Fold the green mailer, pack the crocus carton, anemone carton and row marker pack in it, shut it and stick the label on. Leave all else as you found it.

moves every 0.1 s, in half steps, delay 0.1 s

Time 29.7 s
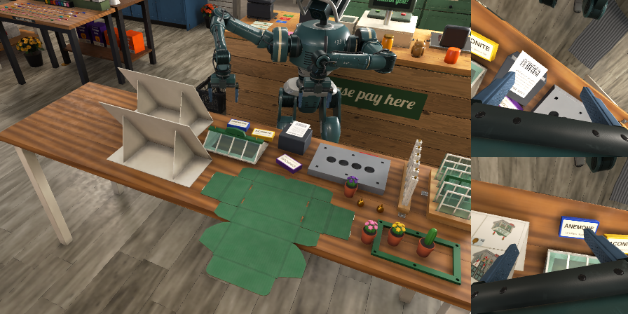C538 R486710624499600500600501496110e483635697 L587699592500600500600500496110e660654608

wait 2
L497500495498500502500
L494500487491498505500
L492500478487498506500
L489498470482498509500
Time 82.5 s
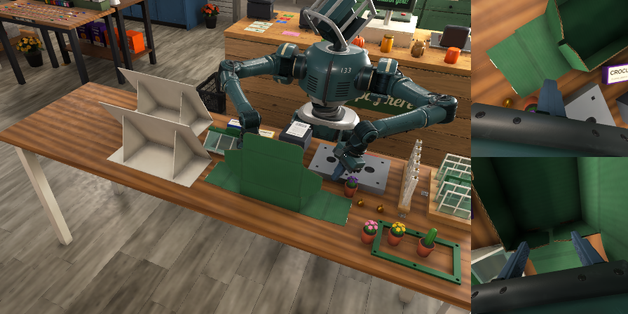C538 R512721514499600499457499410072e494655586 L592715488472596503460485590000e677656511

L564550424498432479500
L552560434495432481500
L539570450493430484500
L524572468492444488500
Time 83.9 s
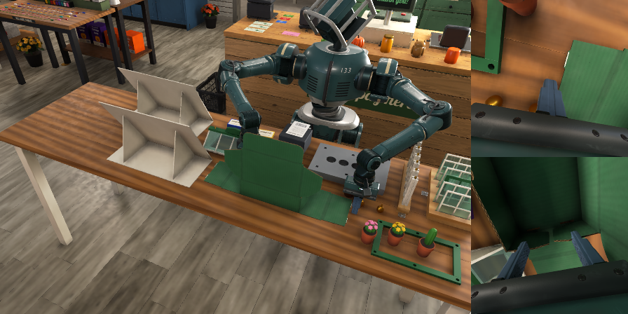C538 R512721514499600499457499410072e494655586 L608738470494599486409501542000e675661510

hold
hold
L491508494500500502500
L486514489
L489512492
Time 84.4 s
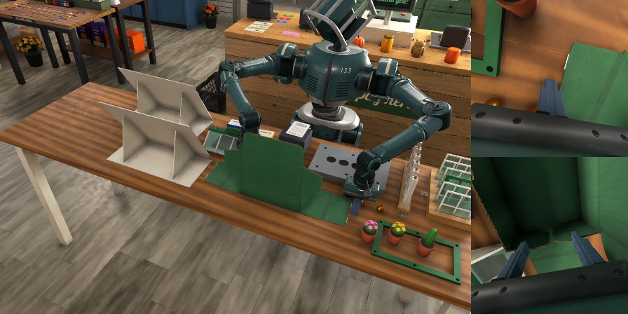C538 R512721514499600499457499410072e494655586 L607739469493599486409500542000e675662510

hold
hold
L487504502
L481504505
L479502506
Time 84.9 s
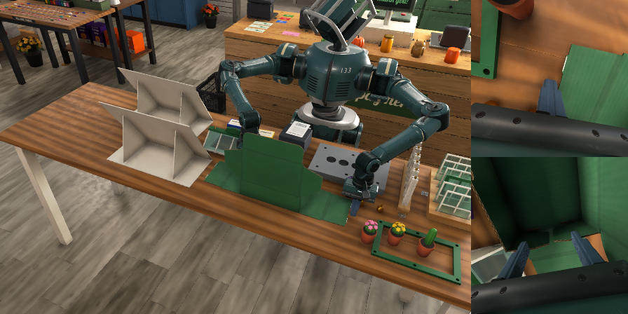C538 R512721514499600499457499410072e494655586 L606739469493599486409500542000e673663510

L482500507
L485496505503500505500
L485490503504500511500
L489482502507500518500
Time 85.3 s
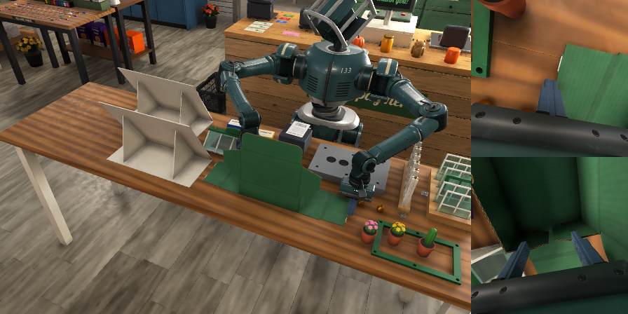C538 R511721514499600499456499410072e494655586 L603739470492599487409499542000e672663509

L489476504512500524500
L487474506515502527500
L485472505515502531500
L478472508512500533500
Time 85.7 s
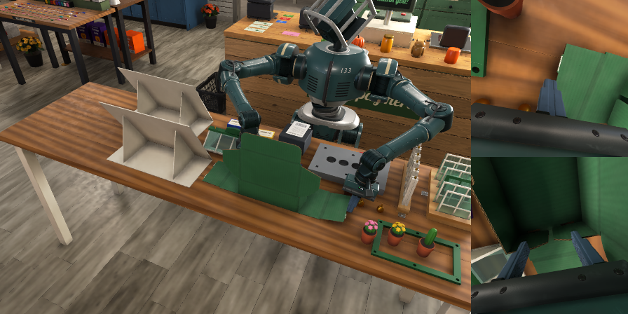C538 R512721514499600499456499410072e495655586 L602734470479597493411483541000e677664510

L474472512511498532500
L469474513511500530500
L467478514511500528500
L462488518512500526500e506508501
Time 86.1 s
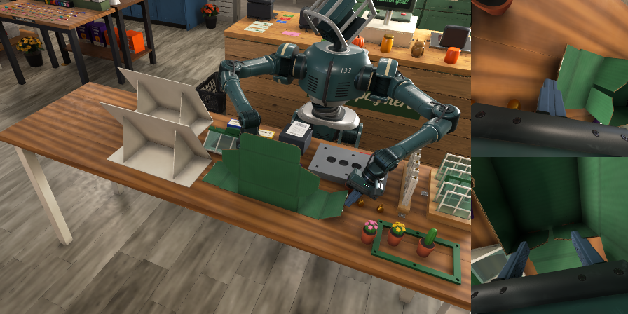C538 R512721514499600500456499410072e495655586 L599728472457590501417460539000e684666512

Re498508500 L460496517510500522500e502512500
L463504516507500518500
L467508514504500511514
L474502512503500505500
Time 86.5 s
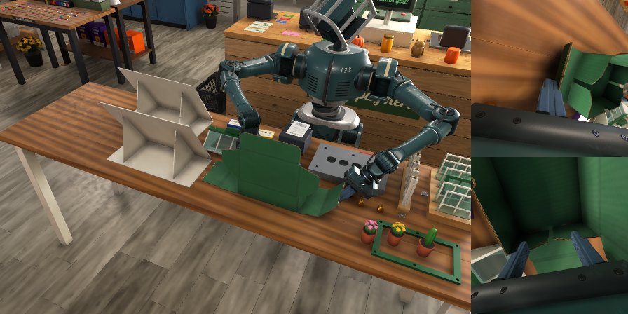C538 R512721514499600500456499410072e495655586 L591727476442581507425444535000e684670513

L476492510502500502528
L480486509
L485482505500500500526
L485480505
